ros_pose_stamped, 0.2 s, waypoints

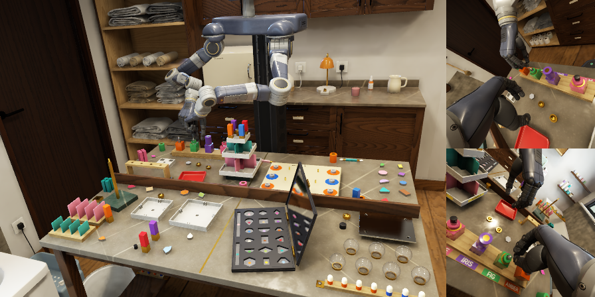R 432 -94 138, 5 2 -100, 93 37 5, 5, tips 15 35 124, 24 53 125, 6 55 125, -10 42 59, -22 40 54. L 518 45 167, 4 -3 -100, 21 98 -2, 39, tips 15 -20 124, 23 -74 125, 6 -74 126, -10 -40 66, -21 -39 59. Base. Camera 1541 1138 752, -67 -62 -40, -65 76 -9
right_pose: {position: {x: 0.4317, y: -0.0939, z: 0.1378}, orientation: {x: 0.560, y: 0.828, z: 0.021, w: 0.013}}
right_gripper: {position: 0.0046}
right_thumb: {thumb_x: 0.0152, thumb_y: 0.0347, thumb_z: 0.1243}
right_index: {index_x: 0.0243, index_y: 0.0531, index_z: 0.1254}
right_middle: {middle_x: 0.0061, middle_y: 0.0553, middle_z: 0.1252}
right_ring: {ring_x: -0.0104, ring_y: 0.0419, ring_z: 0.0588}
right_little: {little_x: -0.0218, little_y: 0.0401, little_z: 0.0536}
left_pose: {position: {x: 0.5183, y: 0.0445, z: 0.1665}, orientation: {x: 0.104, y: 0.994, z: -0.011, w: 0.019}}
left_gripper: {position: 0.0392}
left_thumb: {thumb_x: 0.0151, thumb_y: -0.0198, thumb_z: 0.1244}
left_index: {index_x: 0.0233, index_y: -0.0738, index_z: 0.1252}
left_middle: {middle_x: 0.0062, middle_y: -0.0744, middle_z: 0.1256}
left_ring: {ring_x: -0.0099, ring_y: -0.0403, ring_z: 0.0658}
left_little: {little_x: -0.0215, little_y: -0.0385, little_z: 0.0590}
base: {forward: 0.0000, left: 0.0000, turn_left: 0.000}

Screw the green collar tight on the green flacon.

right_pose: {position: {x: 0.4313, y: -0.0878, z: 0.1323}, orientation: {x: 0.570, y: 0.821, z: 0.020, w: 0.015}}
right_gripper: {position: 0.0000}
right_thumb: {thumb_x: 0.0167, thumb_y: 0.0406, thumb_z: 0.1226}
right_index: {index_x: 0.0230, index_y: 0.0487, index_z: 0.1237}
right_middle: {middle_x: 0.0059, middle_y: 0.0542, middle_z: 0.1246}
right_ring: {ring_x: -0.0106, ring_y: 0.0420, ring_z: 0.0585}
right_little: {little_x: -0.0211, little_y: 0.0401, little_z: 0.0544}
left_pose: {position: {x: 0.5474, y: 0.0879, z: 0.1677}, orientation: {x: 0.021, y: 1.000, z: -0.010, w: 0.019}}
left_gripper: {position: 0.0408}
left_thumb: {thumb_x: 0.0153, thumb_y: -0.0196, thumb_z: 0.1244}
left_index: {index_x: 0.0233, index_y: -0.0739, index_z: 0.1252}
left_middle: {middle_x: 0.0061, middle_y: -0.0748, middle_z: 0.1255}
left_ring: {ring_x: -0.0099, ring_y: -0.0404, ring_z: 0.0652}
left_little: {little_x: -0.0213, little_y: -0.0385, little_z: 0.0591}
